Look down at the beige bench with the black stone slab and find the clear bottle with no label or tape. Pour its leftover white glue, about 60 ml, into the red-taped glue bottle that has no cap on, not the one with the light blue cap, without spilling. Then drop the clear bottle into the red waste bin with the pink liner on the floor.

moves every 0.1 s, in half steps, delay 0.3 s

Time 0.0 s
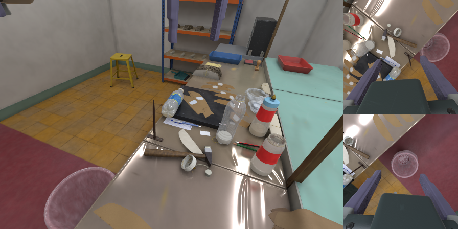C536 R435508304500600500408500462080e382461292 L509517335500600500408500462080e509465390

hold
L504508501498498498500
L510520500495494493500
L516536500490490488500
L524548504486486484500
L529556507483482479500
L531556507481480477500
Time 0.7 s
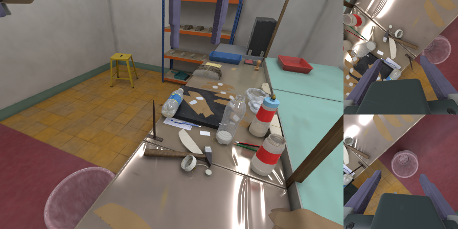C536 R435508304500600500408500462080e382461292 L511520334503600497409502459080e509465391

L531554509479480477500
L530548513479480477500
L530542517480480475500
L527536518480480475500
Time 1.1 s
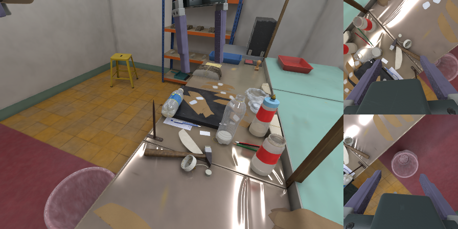C536 R435508304500600500408500462080e382461292 L517531336519597487416509447080e508466398

L527528522479480477500
L527524524481478477500
L526518528481478477500
L524512530480480475500
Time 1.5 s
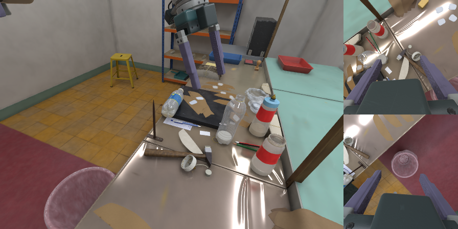C536 R435508304500600500408500462080e382461292 L523540339538590477426514434080e506466404

L523504534480480475500
L521500534479480477500
L520494538479480477500
L520490542481480477500
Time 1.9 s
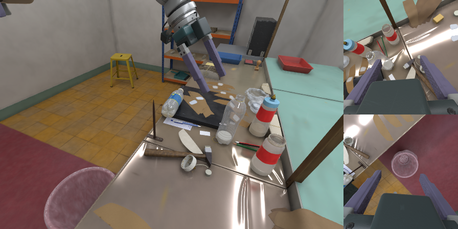C536 R435508304500600500408500462080e382461292 L528543345556578472440515422080e505466407

L518484543482478475500
L517478545480478475500
L513472549479480477500
L512468551481482479500
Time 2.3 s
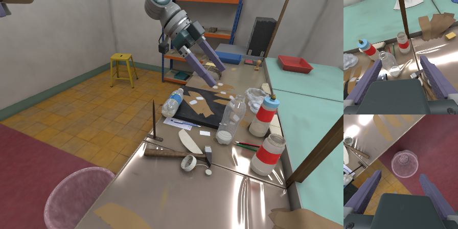C536 R435508304500600500408500462080e382461292 L532542353572563471454512412080e504466408

L510472542485484481500
L507478531490488486500
L503486519493492491500
L503492509
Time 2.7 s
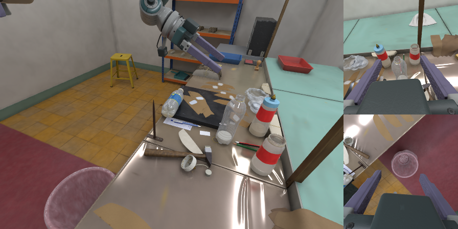C536 R435508304500600500408500462080e382461292 L535536363584547474468505405080e504466409

hold
hold
hold
R500504500 L500504500
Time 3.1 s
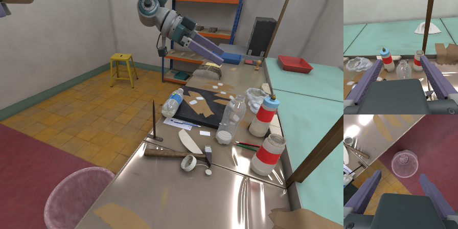C536 R435508304500600500408500462080e382461292 L536533367588541476473502404080e504466409

R500512500e500512500 L500512500e500514502
R500524500e500524500 L500524500e500528502
R500536500e500538500 L500536500e500538502
R500544500e500546500 L500546500e500546500
R500556500e500554500 L500556500e503556496
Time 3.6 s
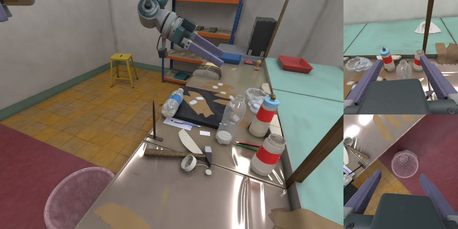C536 R435509304500600500408500462080e382462292 L536535366588541476473502404080e504467409

R500560500e498554500 L500560500e503558492
R500556500e498552500 L500556500e503554494
R500548500e500548500 L500548500e500550498
R500548500e500548500 L500548500e500548500
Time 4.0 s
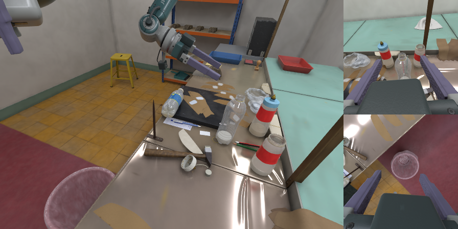C536 R435520304500600500408500462080e382471292 L536546366588541476473502404080e504476409

R500546500e500548500 L500548500e500548502
R500544500e500546500 L500546500e500546502
R500546500e500546500 L500546500e500546500
R500546500e500544500 L500544500e500546500
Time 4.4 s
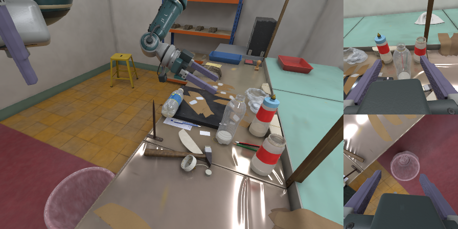C536 R435529304500600500408500462080e382482292 L536555366588541476473502404080e504487408

R500546500e500546500 L500544500e500546500
R500546500e500548500 L500546500e500548502
R500548500e500548500 L500548500e500550500
R500544500e500546500 L500544500e500546502
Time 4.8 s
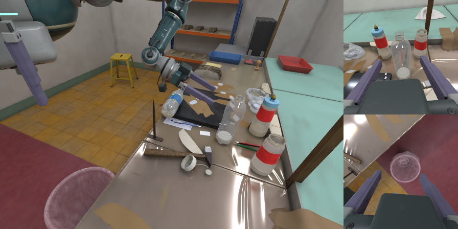C536 R435540304500600500408500462080e382492292 L536566366588541476473502404080e504497408

R500536500e502540500 L500536502e497540508
R500522500e502528500 L500524500e497528508
R500510500
hold
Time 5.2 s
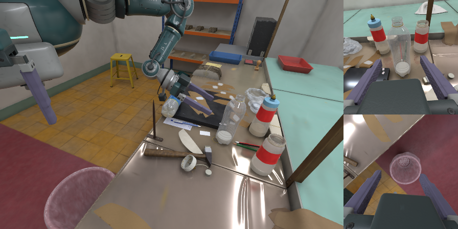C536 R435548304500600500408500462080e382502292 L536574366588541476473502404080e504507409

hold
hold
hold
L517510497
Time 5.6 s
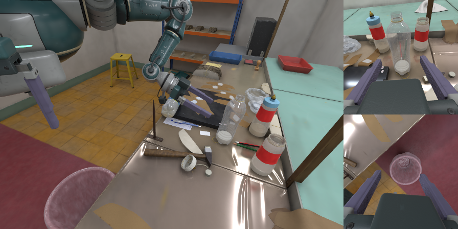C536 R435551304500600500408500462080e382505292 L536577366588541476473502404080e504510410

L536518491
L561528485
L576536481
L582538480
L574536479502500500497
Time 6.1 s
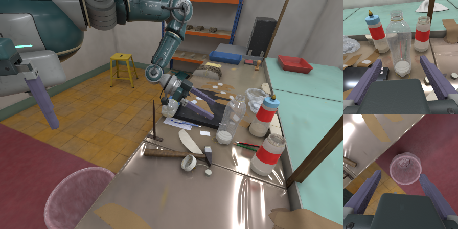C536 R435551304500600500408500462080e382505292 L538579366588541476473502404080e504511409

L559530483
L542522488
L523510495
L508504499500500500497
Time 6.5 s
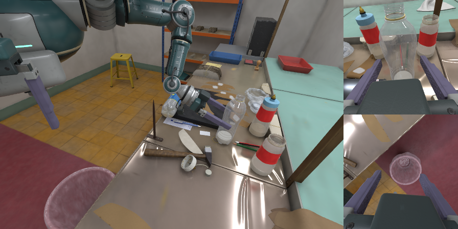C536 R435551304500600500408500462080e382505292 L555587361588541477473503404080e506515404

hold
L500500500500500500497
hold
L500500500500500500497
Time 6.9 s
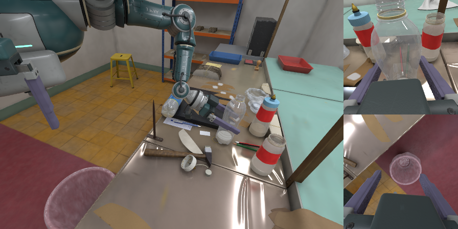C536 R435551304500600500408500462080e382505292 L561589360588541477473503404074e506517401

hold
L500500500500500500497
L500500500
L500500500500500500497
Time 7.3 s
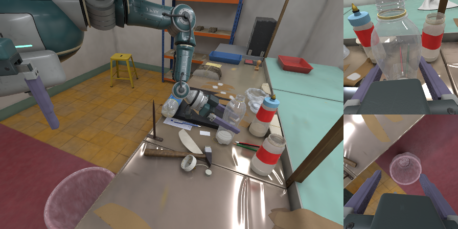C536 R435551304500600500408500462080e382505292 L561589360588541477473503404068e506517401

hold
L500500500500500500497
hold
L500500500500500500497
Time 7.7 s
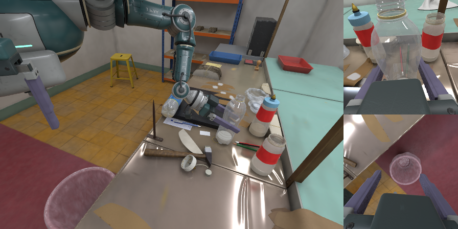C536 R435551304500600500408500462080e382505292 L561589360588541477473503404062e506517401

hold
L500500500500500500497
hold
L500500500500500500497
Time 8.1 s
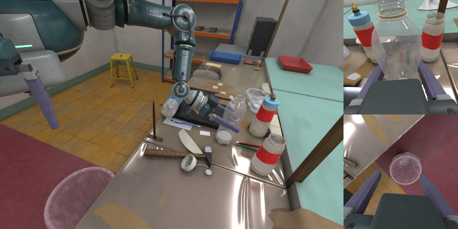C536 R435551304500600500408500462080e382505292 L561589360588541477473503404058e506517401

hold
hold
L500482500500500500497
L502462500502500500500
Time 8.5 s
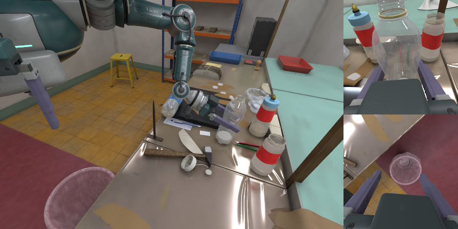C536 R435551304500600500408500462080e382505292 L561589360588541477473503404057e506517401

L506440501508498499500
L510428502518496499500
L516444502527494496500
L520470503533494495500
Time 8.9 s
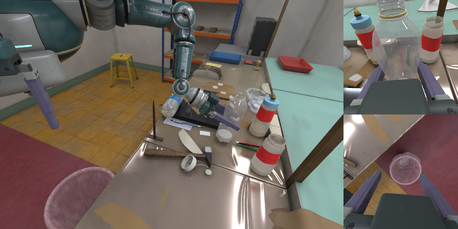C536 R435551304500600500408500462080e382505292 L561586360588541477473504404057e506514404

L520492503537492496500
L520498503537492496500
L520500503537492496500
L518502503537492496500
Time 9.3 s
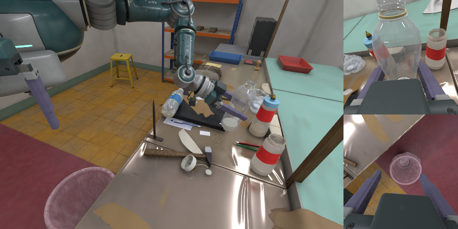C536 R435551304500600500408500462080e382505292 L564575360590543488477521405057e505510407

L518502503537492496500
L520500503535494495500
L519498505537492496500
L517498505537492496500
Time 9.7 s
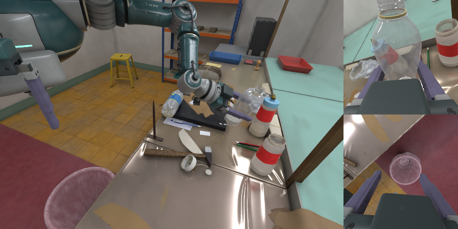C536 R435551304500600500408500462080e382505292 L568575361591541505483547413057e507514400

L518500503537492496500
L520500503537494496500e501518452
L520500503537494496500
L520496501535492495500
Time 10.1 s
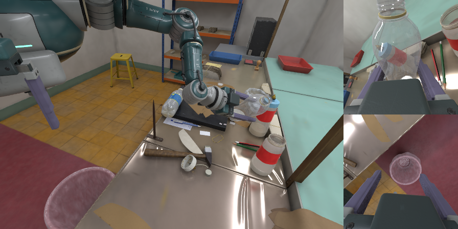C536 R435551304500600500408500462080e382505292 L572575362592535520490568428057e508519392

L518498503535492495500
L516498500537492496500
L516498502535494495500
L514498500531494497500
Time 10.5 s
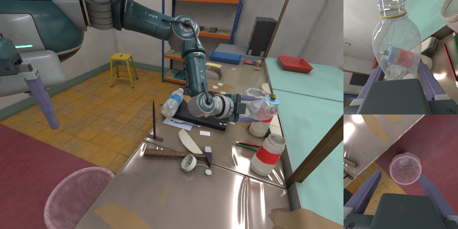C536 R435551304500600500408500462080e382505292 L576575362592526531495584445057e507524382

L512498500525494498500
L508498499518496499500
hold
L502500500
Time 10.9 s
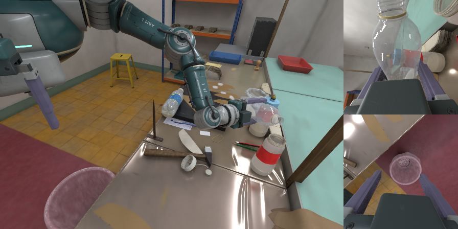C536 R435551304500600500408500462080e382505292 L580575363590512542501596471057e504530373

hold
hold
L500496500508500499500
L500490500516500500500
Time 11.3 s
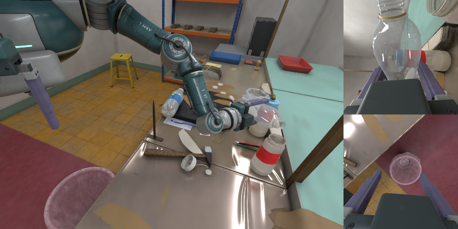C536 R435551304500600500408500462080e382505292 L581575363589508544502598479057e502533369

L500486498522500501500
L500482498526500502500
L501482496526500502500
L501484496522500501500
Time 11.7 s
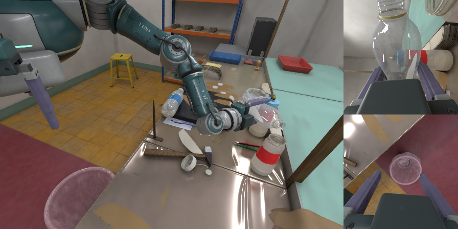C536 R435551304500600500408500462080e382505292 L581574363589505544502599484057e502533368

L501488496518500501500
L499490496516500502500
L499492496514500502500
L500490498512500500500
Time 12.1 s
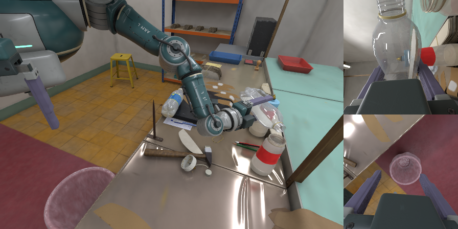C536 R435551304500600500408500462080e382505292 L581570362589499545501600501057e501534367

L501490496512500500500
L501488496512500502500
L503488496512500502500
L502488498512500500500
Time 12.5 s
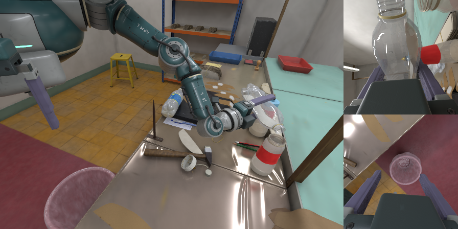C536 R435551304500600500408500462080e382505292 L581568361589495544500599512057e500534366

L501488496512500500500
L499488494512500502500
L501488494512500502500
L501488496514500502500
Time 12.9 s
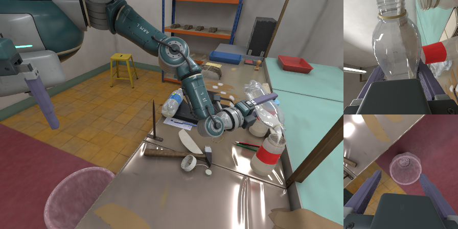C536 R435551304500600500408500462080e382505292 L581566361590491544499598520057e500534365

L501488494514500500500
L501488494514500500500
L501488492516500502500
L502486490518500503500
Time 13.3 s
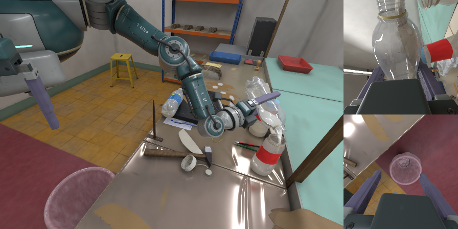C536 R435551304500600500408500462080e382505292 L581564360590488543498596530057e501533365

L502482488518500501500
L500482488520502501500
L500480486522500501500
L502480486524500502500
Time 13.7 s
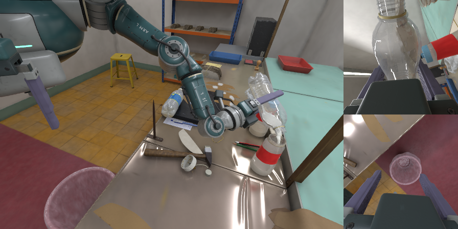C536 R435551304500600500408500462080e382505292 L581561358590485542497592539057e500533364

L503480482524500502500
L503482482526500502500
L501482480526500502497
L501482480526500504500
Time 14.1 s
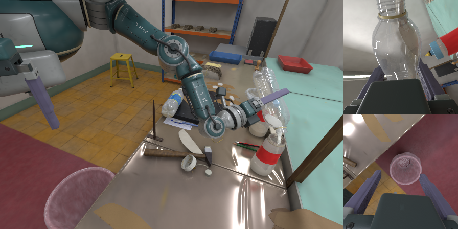C536 R435551304500600500408500462080e382505292 L581557355590479538497584554057e500533364

L503486482522500503500
L502488486518500501500
hold
L501498496
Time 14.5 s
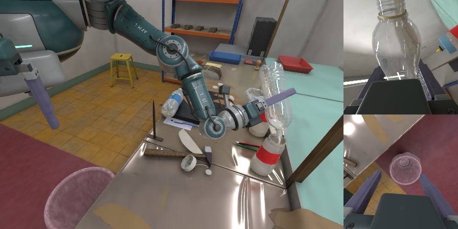C536 R435551304500600500408500462080e382505292 L582553351590474534495573569056e500532362

hold
L500500500
hold
hold
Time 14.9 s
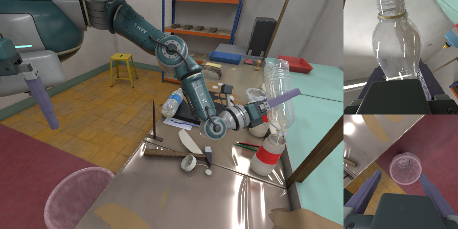C536 R435551304500600500408500462080e382505292 L582552349590472532495567574056e499532361

hold
hold
hold
hold
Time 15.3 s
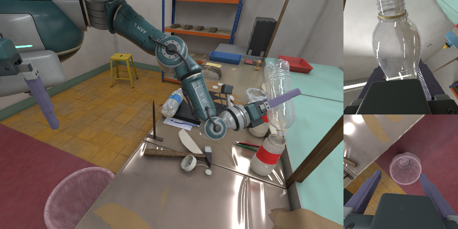C536 R435551304500600500408500462080e382505292 L582552349591472532495567574056e499532361

hold
hold
hold
hold
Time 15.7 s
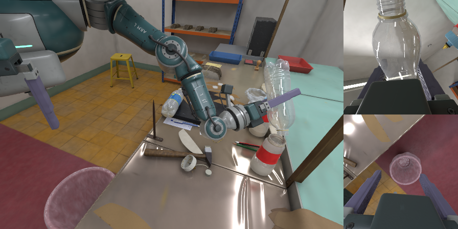C536 R435551304500600500408500462080e382505292 L582552349590472532495567574056e499532361

hold
hold
hold
hold
